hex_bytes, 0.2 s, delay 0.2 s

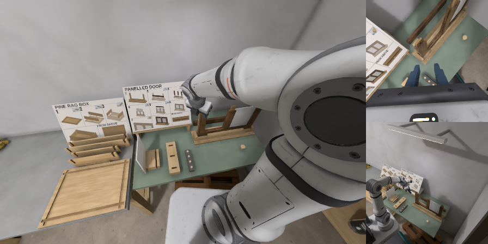R 94 435 459, 25 90 34, 83 -2 -56, 34. Base. Camera 766, 0 73 68, 100 0 0

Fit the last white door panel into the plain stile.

62B67679E89A8066CBB1D800800800
